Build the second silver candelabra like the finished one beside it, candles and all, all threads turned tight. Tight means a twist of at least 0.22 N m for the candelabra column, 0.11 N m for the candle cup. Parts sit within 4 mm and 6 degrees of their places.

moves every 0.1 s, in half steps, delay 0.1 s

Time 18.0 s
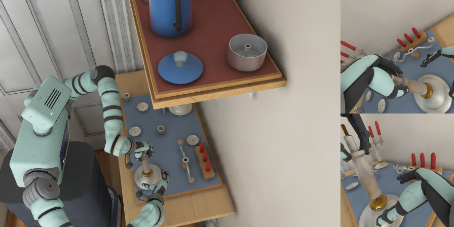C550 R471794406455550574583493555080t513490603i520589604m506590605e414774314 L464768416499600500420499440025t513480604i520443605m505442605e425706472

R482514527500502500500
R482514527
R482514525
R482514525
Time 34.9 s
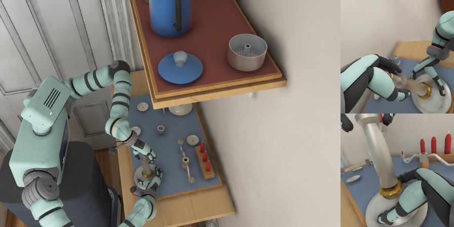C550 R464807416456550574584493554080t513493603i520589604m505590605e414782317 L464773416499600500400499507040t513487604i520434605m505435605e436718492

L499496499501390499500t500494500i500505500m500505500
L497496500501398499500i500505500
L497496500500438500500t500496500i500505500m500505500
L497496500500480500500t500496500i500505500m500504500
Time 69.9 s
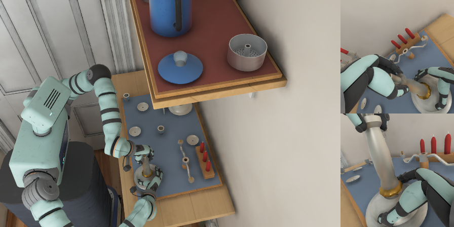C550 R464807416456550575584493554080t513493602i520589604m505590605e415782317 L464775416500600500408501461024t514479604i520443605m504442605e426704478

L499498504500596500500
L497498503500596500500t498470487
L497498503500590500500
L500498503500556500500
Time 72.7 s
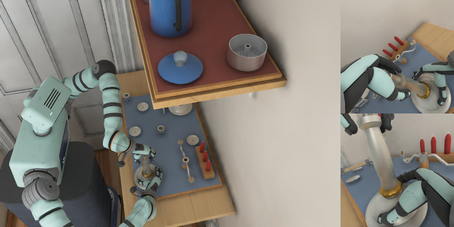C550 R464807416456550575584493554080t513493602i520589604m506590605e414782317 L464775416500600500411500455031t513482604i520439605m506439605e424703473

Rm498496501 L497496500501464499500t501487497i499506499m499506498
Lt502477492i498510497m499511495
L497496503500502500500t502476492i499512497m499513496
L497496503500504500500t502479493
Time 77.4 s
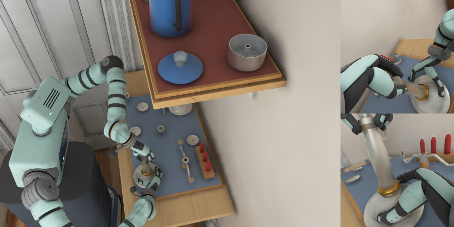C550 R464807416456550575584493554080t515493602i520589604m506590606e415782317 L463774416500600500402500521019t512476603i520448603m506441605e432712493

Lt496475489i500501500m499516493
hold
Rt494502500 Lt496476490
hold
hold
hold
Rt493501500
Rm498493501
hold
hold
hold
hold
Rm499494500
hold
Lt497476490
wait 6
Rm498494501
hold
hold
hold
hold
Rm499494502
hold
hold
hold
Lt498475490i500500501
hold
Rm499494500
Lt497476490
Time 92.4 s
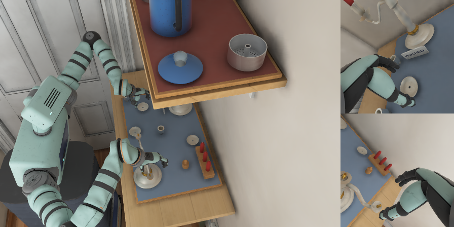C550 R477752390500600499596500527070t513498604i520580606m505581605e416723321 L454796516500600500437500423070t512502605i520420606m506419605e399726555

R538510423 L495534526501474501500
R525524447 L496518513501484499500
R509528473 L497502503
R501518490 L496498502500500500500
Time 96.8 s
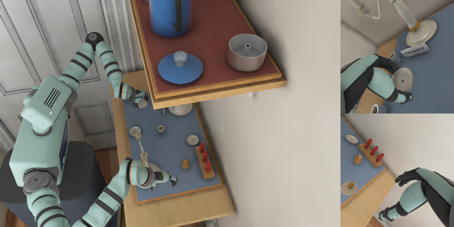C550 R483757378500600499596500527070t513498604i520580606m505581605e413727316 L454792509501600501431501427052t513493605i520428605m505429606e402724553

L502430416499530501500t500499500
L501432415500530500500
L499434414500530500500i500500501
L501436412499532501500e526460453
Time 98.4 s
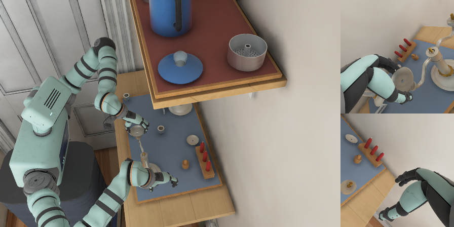C550 R483757378500600499596500527070t513498604i520580606m505581605e413728316 L456757441500600501400500498052t513493604i520428606m505429606e423705515

L497498503i500501500
Lt501497500i500502499
hold
hold
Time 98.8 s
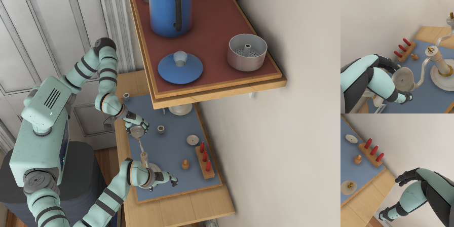C550 R483757378500600499596500527070t513498604i520580606m505581605e413728316 L456757441500600500400500498051t513493604i520429605m505429606e423705515

L499496504t500498500
L497496506
Lt500499500
hold
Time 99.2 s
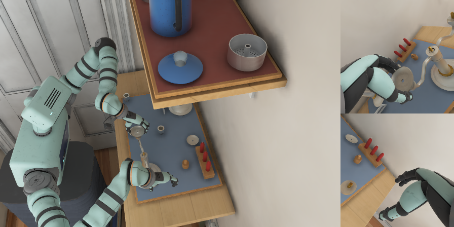C550 R483757378500600499596500527070t513498604i520580606m505581605e413728316 L456757442500600500400500498051t513493604i520429605m505429606e423705515

Li500500501
hold
L497500503499500501500
L499504504499500504500
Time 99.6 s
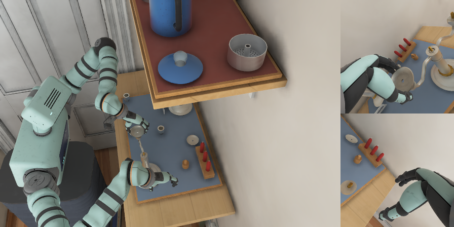C550 R483757378500600499596500527070t513498604i520580606m505581605e413728316 L456757442499600500400499498052t513493604i520428606m505429606e423705516

L500506506499500504500t500498500i500502499
L499510504t500497500
L497514503
L496516502m500502499
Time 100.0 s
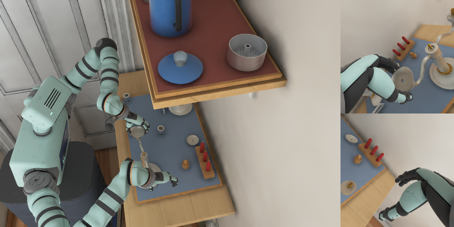C550 R483757378500600499596500527070t513498604i520580606m505581605e413728316 L457760442497600499400497498051t513493604i520429605m505429606e424707516

L497514500t500498500
L499514501m500501500
L497510503
L497504503t500499500
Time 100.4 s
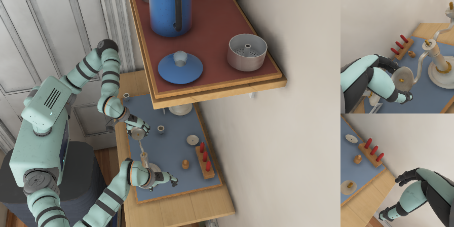C550 R483757378500600499596500527070t513498604i520580606m505581605e413728316 L456764442497600499400497498051t513493604i520429605m505430605e425708516

hold
hold
hold
L499496501500498500500t500499500i500500501
Lt500499500i500499500m500499500
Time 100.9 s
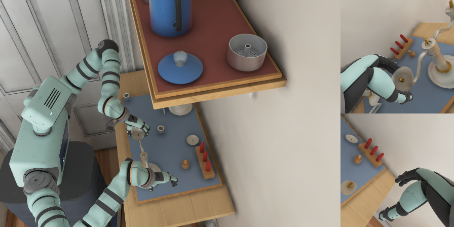C550 R483757378500600499596500527070t513498604i520580606m505581605e413728316 L457764442497600499400497498051t513493604i520429605m505430605e425708516

L496498502500498500500t500501500
L496498502t500502500i500498499m500498500
Lt500503500i500498500m500497500
L499494501t500504500i500496500m500496500
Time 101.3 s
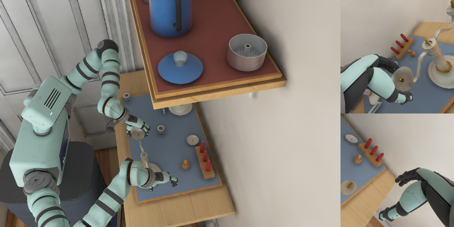C550 R483757378500600499596500527070t513498604i520580606m505581605e413728316 L456764442497600499400497497055t513495604i520427605m505428605e425708516

L499474501t500507500i500493500m500492500
L500452503500498500500t500502500i500499500m500498500
L513438507t500505500i500496500m500495500e492490503
L531436513500496500500t500503500
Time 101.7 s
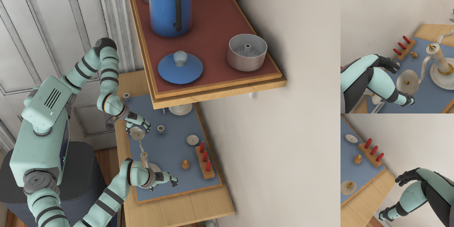C550 R483757378500600499596500527070t513498604i520580606m505581605e413727316 L458755443497600500400497496064t513499604i520422605m505423606e423705516

L556464523
L574500529500496497500
L583528532500496497500
L581542530500496497500
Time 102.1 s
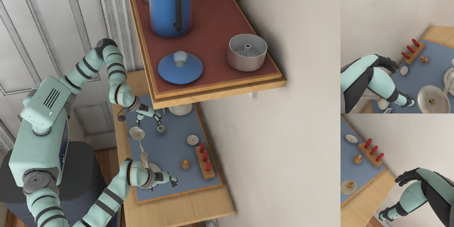C550 R483757378500600499596500527070t513498604i520580606m505581605e413727316 L474754448497600499400497493070t513502604i521420605m505420606e426711518

L576550531500496497500
L572556529500496497500
L571562526500496497500
L570564525500496497500
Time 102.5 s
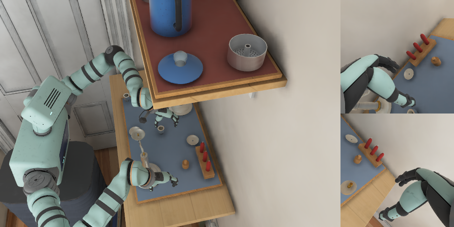C550 R483757378500600499596500527070t513498604i520580606m505581605e413727316 L491766454498600500401498490070t513502604i521420605m505420606e432722518

L567566525500496497500
L564568525500496497500
L564568525500496497500
L561572522500496497500
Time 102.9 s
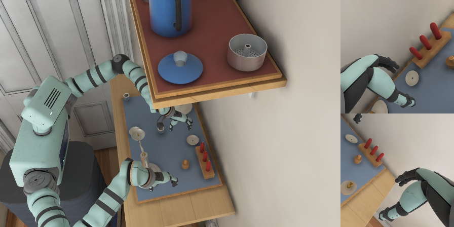C550 R483757378500600499596500527070t513498604i520580606m505581605e413727316 L506782460498600500401498486070t513502604i521420605m505420606e437733516

L556574520500496497500
L549574519500496497500
L531562513
L514544505498498496500
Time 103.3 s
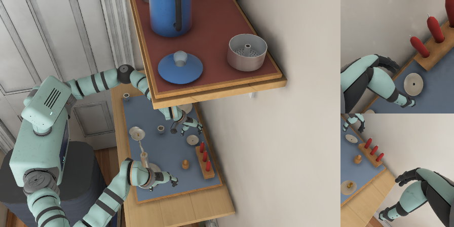C550 R483757378500600499596500527070t513498604i520580606m505581605e412727316 L517797464498600500401498484070t513502604i521420605m505420606e440744512

L503522503
L499504501
hold
L497498500
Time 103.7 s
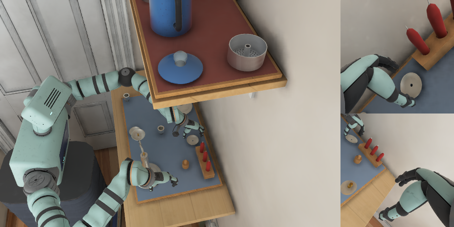C550 R483757378500600499596500527070t513498604i520580606m505581605e412727316 L518801464500600499401500483070t513502604i521420605m505420606e441746512

hold
hold
L496512502501500499500
L496526502503500497500
L497528500
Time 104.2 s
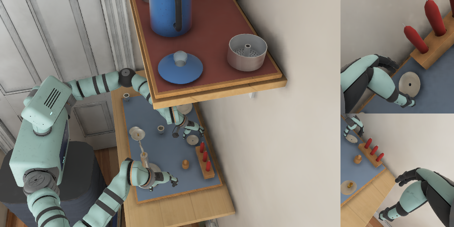C550 R483757378500600499596500527070t513498604i520580606m505581605e412727316 L518804464501600500401501483070t513502604i521420605m505420606e441748512

L497524500
L496520502
L497514503
L499506501
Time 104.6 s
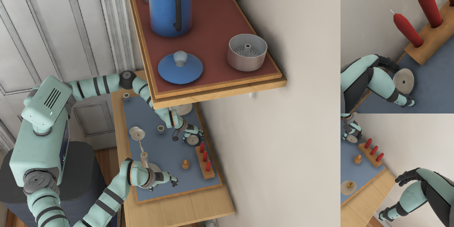C550 R483757378500600499596500527070t513498604i520580606m505581605e412727316 L518809464501600501401501483070t513502604i521420605m505420606e441751512

L497500500
hold
Lt500497500i499504501m500502500
Lt500495500i499507501m500504500
Lt500495500i500506500m500504500
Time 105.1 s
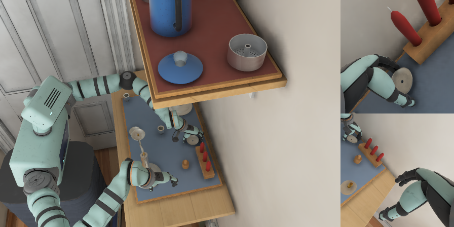C550 R483757378500600499596500527070t513498604i520580606m505581605e412727316 L518810464501600501401501483067t513501605i520421605m505420606e441751511

Lt500495500m500505500
Lt500495500i500503500m500505500
Lt500499500i500501500m500500499
Lt500497500i500502500m500501500
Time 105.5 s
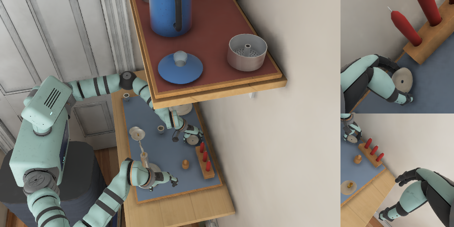C550 R483757378500600499596500527070t513498604i520580606m505581605e412727316 L518810464501600501401501483056t513495605i520427605m505426606e441751511

Lt500497500i500502500m500501500
Li500502500
Li500503500
Lt500497500m500501500
hold
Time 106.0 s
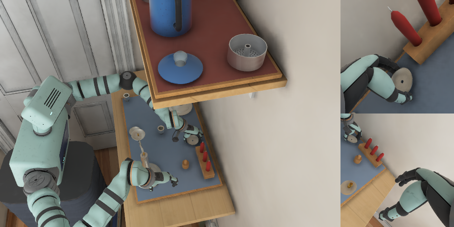C550 R483757378500600499596500527070t513498604i520580606m505581605e412727316 L518810464501600501401501483053t513494604i520428605m505427605e441751511

L497494503m500501500
L496476502500504500500
L493454496500508500500i499503500
L477434484500514500500
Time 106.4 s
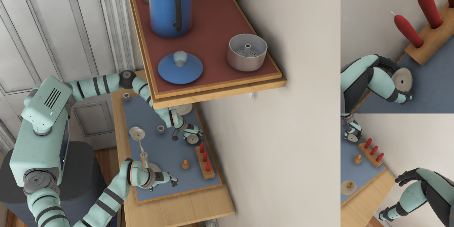C550 R483757378500600499596500527070t513498604i520580606m505581605e412727316 L517805463501600501401501486053t513493604i520429605m505428605e441749512

L461420471500520500500e490452513
L451418462500524500500e490452510
L444422455500524500500t500497500i500502500m500501500
L439426454500524500500t500498500
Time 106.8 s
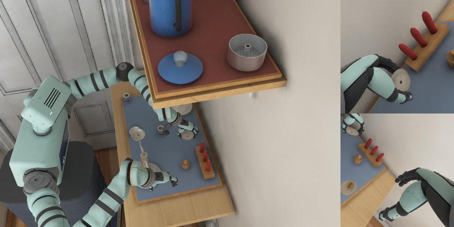C550 R483757378500600499596500527070t513498604i520580606m505581605e412727316 L508788455502600501400502503051t513492604i520430605m505428605e438738516

L436430451499524501500i500501500
L435432449500526503500t500499500
L436434448500526503500
L435436447499524501500
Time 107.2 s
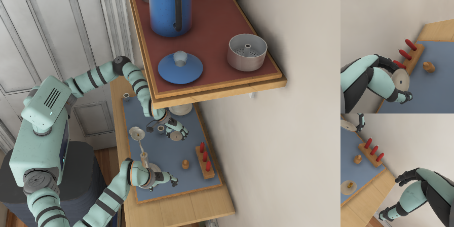C550 R483757378500600499596500527070t513498604i520580606m505581605e413727316 L494774444501600501402501522051t513492604i520430605m505428605e436730516

L432438447499524501500
L432440447501524501500
L431442445501526501500
L429446444499526501500
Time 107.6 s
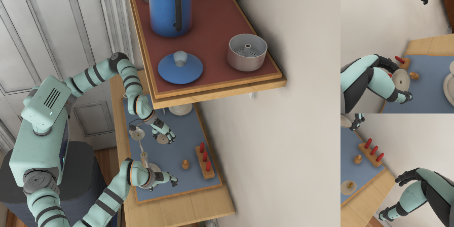C550 R483757378500600499596500527070t513498604i520580606m505581605e413727316 L479761431501600501408501540051t513492604i520430605m505428605e435722512

L431450445499524501500
L434464448499522501500
L441480455499518501500
L462504473500512500500
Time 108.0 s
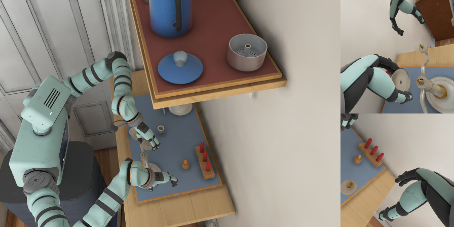C550 R483757378500600499596500527070t513498604i520580606m505581605e413727316 L465754419500600500416500554051t513492604i520430605m505428605e434717506

L483522489500508500500
L493518499
hold
hold
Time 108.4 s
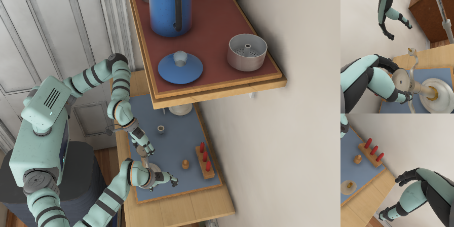C550 R483757378500600499596500527070t513498604i520580606m505581605e413727316 L463757418500600500418500557051t513492604i520430605m505428605e435719505

hold
hold
L497498500507500496500
L497502497515500490500
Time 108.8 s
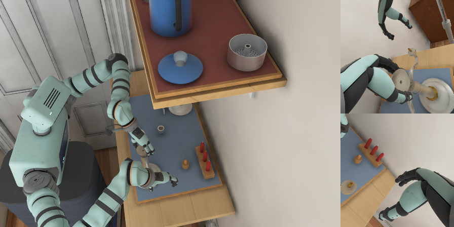C550 R483757378500600499596500527070t513498604i520580606m505581605e413727316 L463757418502600503418500557051t513492604i520430605m505428605e435718504

L496502496518500487500
L494502497517500488500
L494506500511500494500
L496510502
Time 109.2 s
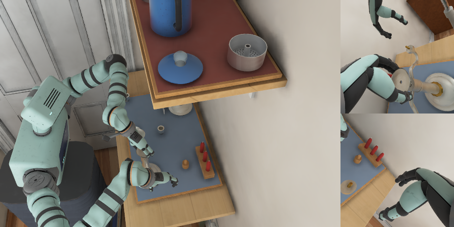C550 R483757378500600499596500527070t513498604i520580606m505581605e413727316 L463759417509599514418499557051t513492604i520430605m505428605e434715499

L497514503
L497516503
L499516501
L499514501
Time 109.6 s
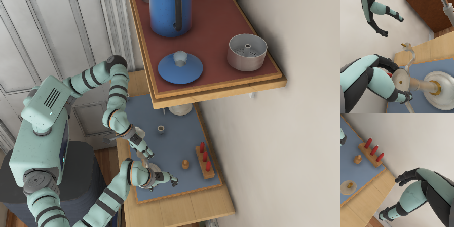C550 R483757378500600499596500527070t513498604i520580606m505581605e413727316 L463763417509599514418499557051t513492604i520430605m505428605e435717499

hold
L497500503
hold
hold
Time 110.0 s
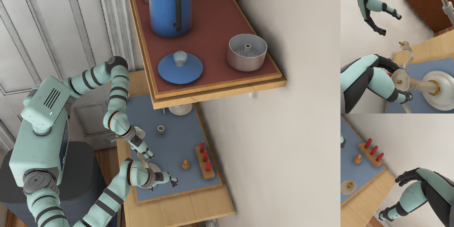C550 R483757378500600499596500527070t513498604i520580606m505581605e413727316 L463764417509599514418499557051t513492604i520430605m505428605e435718499

L497496500500498500500t500499500
L497496500500496500500t500499500
Lt500501500i500499500m500499500
Lt500502500i500498500m500498500
Lt500503500i500497500m500497500
